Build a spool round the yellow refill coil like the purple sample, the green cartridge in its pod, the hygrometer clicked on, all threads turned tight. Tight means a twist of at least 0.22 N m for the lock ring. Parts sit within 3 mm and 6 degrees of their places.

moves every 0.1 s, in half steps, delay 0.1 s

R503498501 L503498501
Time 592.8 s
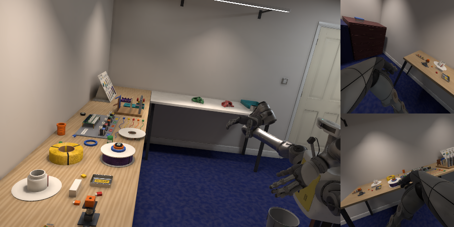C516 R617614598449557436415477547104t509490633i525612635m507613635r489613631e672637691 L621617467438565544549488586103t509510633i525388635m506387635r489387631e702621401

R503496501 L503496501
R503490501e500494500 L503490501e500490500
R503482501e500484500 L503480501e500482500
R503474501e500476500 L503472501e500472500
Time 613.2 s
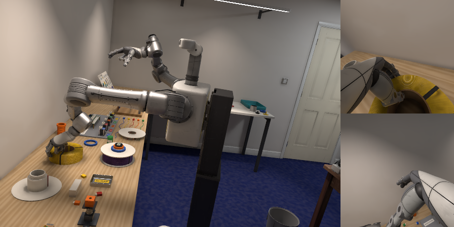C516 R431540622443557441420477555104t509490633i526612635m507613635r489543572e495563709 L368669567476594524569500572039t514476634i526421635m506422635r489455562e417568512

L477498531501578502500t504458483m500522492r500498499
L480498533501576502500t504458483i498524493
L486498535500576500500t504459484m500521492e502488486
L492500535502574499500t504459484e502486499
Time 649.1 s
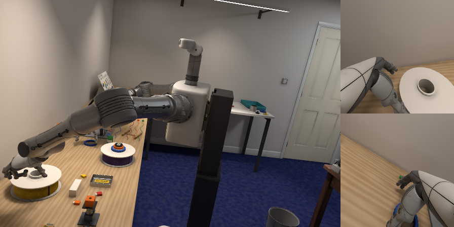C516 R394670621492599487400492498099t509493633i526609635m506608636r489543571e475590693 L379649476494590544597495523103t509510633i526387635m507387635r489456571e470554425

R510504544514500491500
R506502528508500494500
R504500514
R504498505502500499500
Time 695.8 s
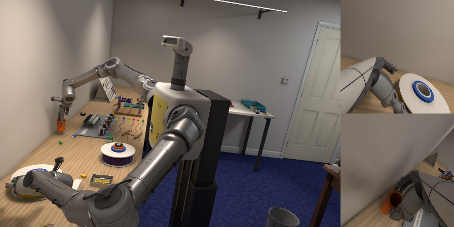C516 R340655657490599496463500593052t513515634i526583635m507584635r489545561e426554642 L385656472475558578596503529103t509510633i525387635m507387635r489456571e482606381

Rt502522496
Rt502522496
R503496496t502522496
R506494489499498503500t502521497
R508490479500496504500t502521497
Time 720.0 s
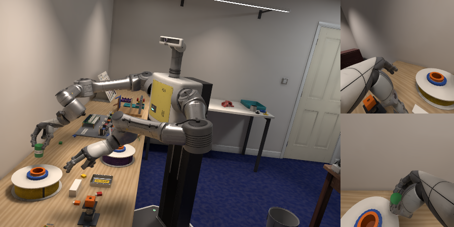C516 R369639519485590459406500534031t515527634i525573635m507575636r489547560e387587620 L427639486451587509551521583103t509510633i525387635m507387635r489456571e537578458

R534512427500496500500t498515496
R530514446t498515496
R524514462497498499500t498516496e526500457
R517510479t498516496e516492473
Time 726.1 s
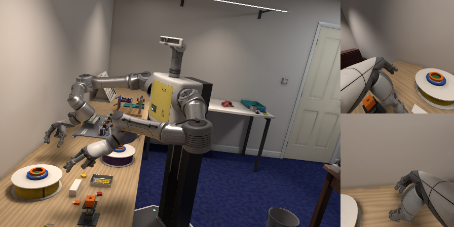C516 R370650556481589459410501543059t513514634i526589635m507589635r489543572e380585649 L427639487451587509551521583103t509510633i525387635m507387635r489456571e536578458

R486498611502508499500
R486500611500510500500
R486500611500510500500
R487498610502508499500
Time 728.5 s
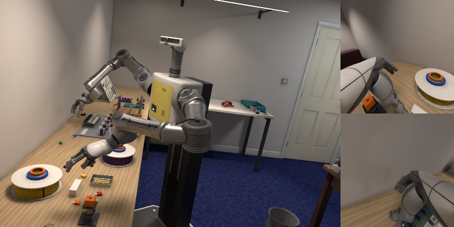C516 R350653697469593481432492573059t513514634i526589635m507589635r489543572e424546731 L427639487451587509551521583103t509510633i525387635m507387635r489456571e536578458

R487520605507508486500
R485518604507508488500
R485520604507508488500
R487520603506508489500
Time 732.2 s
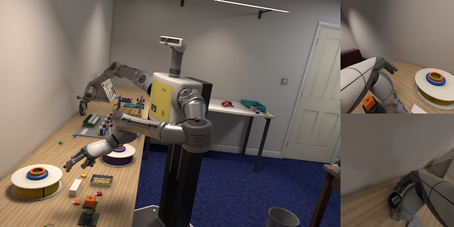C516 R340676772500600500448500585052t513518634i526585635m507586635r489543572e415568729 L427639487451587509551521583103t509510633i525387635m507387635r489456571e536578458

Rt501505500
Rt500502500i499499500m500498500r500500499
Rt500509498i499498499m500497498r500500497
Rt501516497i499495499m500494498
Rt501515497m500493498r500500497
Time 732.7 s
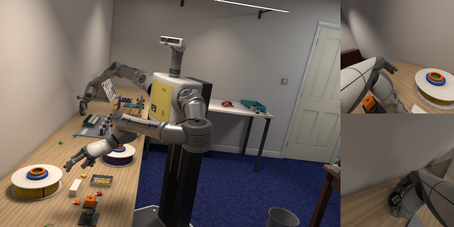C516 R340676772500600500448500585040t514523634i525579635m507580635r489543570e415568729 L427639487451587509551521583103t509510633i525387635m507387635r489456571e536578458

R503490501t501515497i499492499m500491498r500500497
R503482501t501515497i499491499m500490498r500500497
R504472498t501515497r500500497
R504464498t501516497r500501497
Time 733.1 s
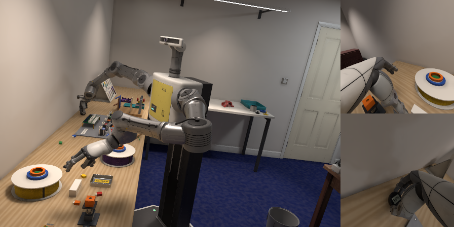C516 R340675772500600500448500585038t514525634i525578635m507580635r489543566e416567729 L427639487451587509551521583103t509510633i525387635m507387635r489456571e536578458

R504468498t501516496r500501497
R502476499t501516496r500501497
Rt501516496
R502494499t501516496r500501498
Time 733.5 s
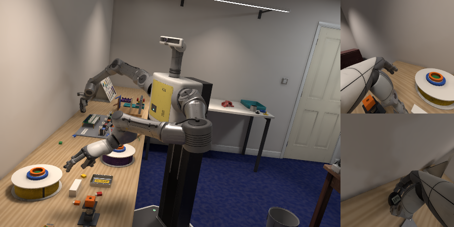C516 R340669772500600501448500585038t514524634i526578635m507579635r489545563e417563730 L427639487451587509551521583103t509510633i525387635m507387635r489456571e536578458

Rt500516496
Rt500516496r500502499
R504496498t500516496
R504494489500498500500t500516496
R506492480500496500500t500516496
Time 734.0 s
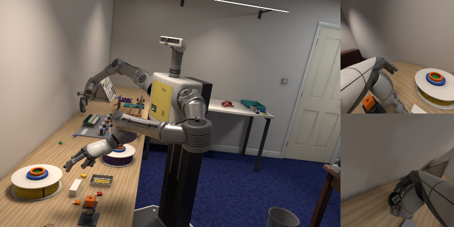C516 R340669772500600500448500585038t514524634i526578635m507579635r489547560e417562730 L427638487451587509551521583103t509510633i525387635m507387635r489456571e536578458

R507488464500494500500t500516496
R510486447500492500500t500516496
R512482426498488501500t500516496
R515478414500486500500t500516496
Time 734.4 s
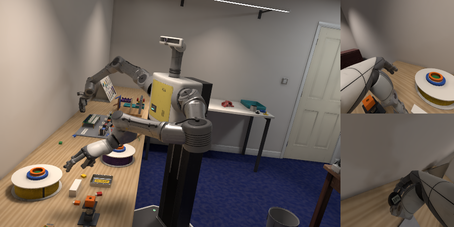C516 R341667765500600500444500583038t514524634i526578635m507579635r489547560e418558730 L427638487451587509551521583103t509510633i525387635m507387635r489456571e536578458

R518476401499484498500t500516496
R517476395499482498500t500516496
R517474395499482498500t500516496
R518474392499482498500t500516496
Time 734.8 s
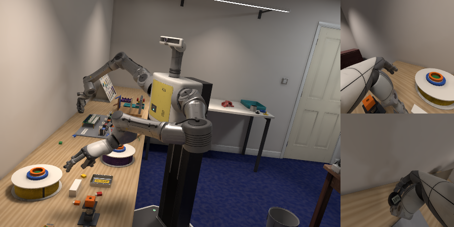C516 R344662745500600501435499576038t514524634i526578635m507579635r489547560e422550731 L427639487451587509551521583103t509510633i525387635m507387635r489456571e536578458

R518474392499482498500t500516496
R518476392497482499500t500516496
R517476395497482499500t500516496
R516476393500482500500t500516496
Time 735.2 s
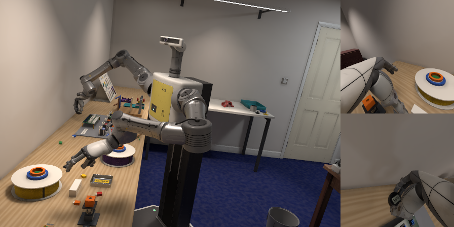C516 R347657723500600500425500566038t514524634i526578635m507579635r489547560e424546731 L427639487451587509551521583103t509510633i525387635m507387635r489456571e536578458

R516474393500482500500t500516497
R518476392499482498500t500516497
R519478394499482498500t499516496
R519480394499482498500t499516496
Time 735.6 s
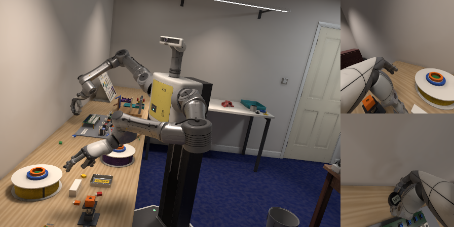C516 R350652700500600500417499556038t514524634i525578635m507579635r489547560e422546730 L427639487451587509551521583103t509510633i525387635m507387635r489456571e536578458

R516482393498482501500t499516496
R516486393500482500500t499516496i500493498
R516492393499482498500t499516496e455524470
R516496393499482498500t499516496
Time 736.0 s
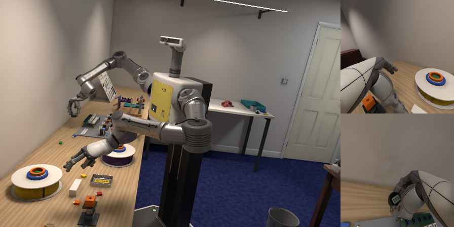C516 R353649678499600500410499545038t514524634i526578635m507579635r489547560e417550727 L427638487451587509551521583103t509510633i525387635m507387635r489456571e536578458

R517496390500482500500t499516496
R518498392500482500500t499516496
R516498393498482501500t499516496
R518498392498482501500t499516496
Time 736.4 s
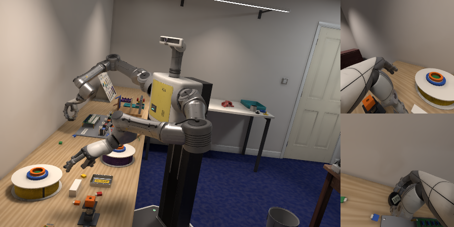C516 R356648655500600501405500532038t514524634i526578635m507579635r489547560e406556719 L427639487451587509551521583103t509510633i525387635m507387635r489456571e536578458

R518498392500482500500t499516496
R516498393500482500500t499516496e446532428
R516498393498482501500t499516496e450526426
R518498392498482501500t499516496
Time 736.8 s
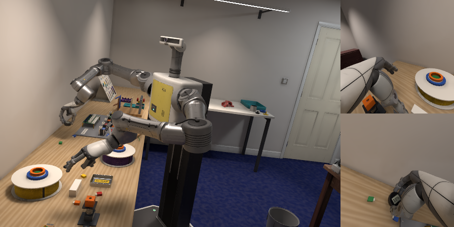C516 R359648632500600500402500520038t514524634i526578635m507579635r489547560e395563706 L427639487451587509551521583103t509510633i525387635m507387635r489456571e536578458

R518498392500482500500t499516496
R516498393499482498500t499516497
R516498393500482500500t499516497
R517498395498482501500t499516496
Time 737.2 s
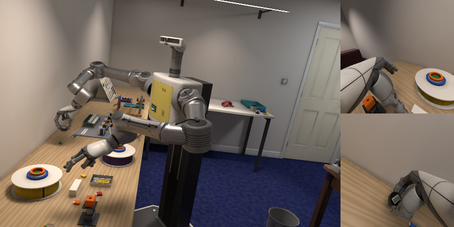C516 R362648609500600500400500507038t514524634i526578635m507579635r489547560e386569690 L427639487451587509551521583103t509510633i525387635m507387635r489456571e536578458

R517498395498482501500t499516496
R517498395498482501500t499516496
R516498393498482501500t499516496
R516498393498482501500t499516496
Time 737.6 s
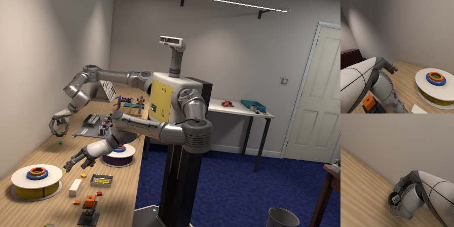C516 R365648589500600500400500495038t514524634i526578635m507579635r489547560e381574671 L427639487451587509551521583103t509510633i525387635m507387635r489456571e536578458

R516498393498482501500t499516496
R517498395498482501500t499516496
R517498395498482501500t499516496
R515498396498482501500t499516496
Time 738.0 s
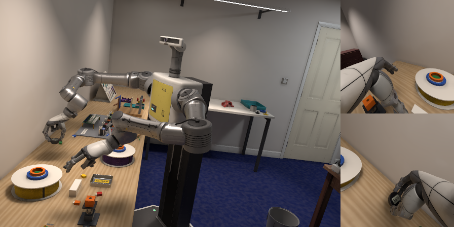C516 R369649562500600500402500480038t514524634i526578635m507579635r489547560e379577652 L427639487451587509551521583103t509510633i525387635m507387635r489456571e536578458

R515496396498482501500t499516496
R515496396498482501500t499516496
R515498396498482501500t499516496
R515498396498482501500t499516496
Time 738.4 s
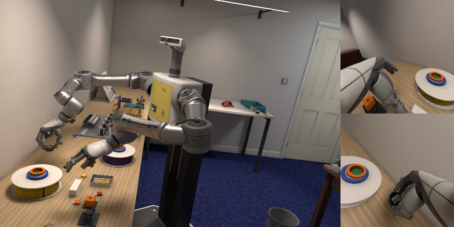C516 R372648542500600501405501469038t514524634i526578635m507579635r489547560e382578633 L427639487451587509551521583103t509510633i525387635m507387635r489456571e536578458

R513498397496482502500t499516497
R514498398496482502500t500516497
R513502410498484501500t500516496
R510504422498486501500t500516496
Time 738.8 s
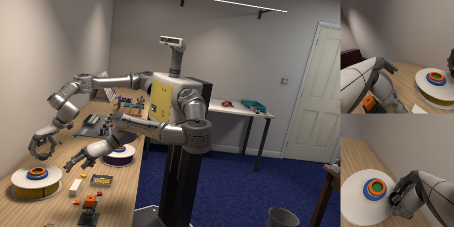C516 R375649517500600501411501455038t514524634i526578635m507579635r489547560e388580614 L427639487451587509551521583103t509510633i525387635m507387635r489456571e536578458

R506506442496490502500t500516496
R505508458496492502500t500516496
R502506477t500516496
R500504491t500516496m500491497
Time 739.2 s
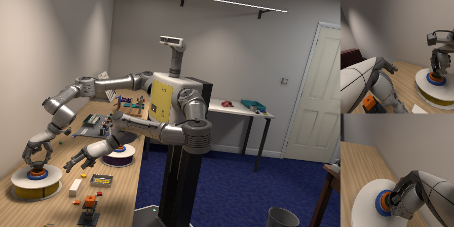C516 R377650504500600501414501449038t514524634i526578635m507579635r489547560e394582603 L427639487451587509551521583103t509510633i525387635m507387635r489456571e536578458

R500502500t500516496
Rt500516496
Rt500516496
Rt500516496
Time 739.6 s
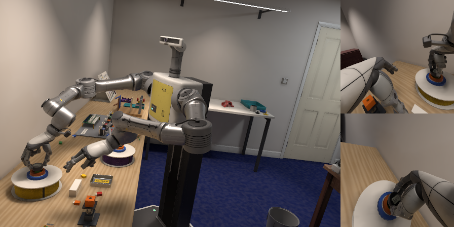C516 R377651501500600500415500447038t514524634i526578635m507579635r489547560e395582601 L427639487451587509551521583103t509510633i525387635m507387635r489456571e536578458

Rt500516496
Rt500516496
R500498504t500516496
R499498507t500516496
R499498507t500516496
Rt500516496
Rt500516496
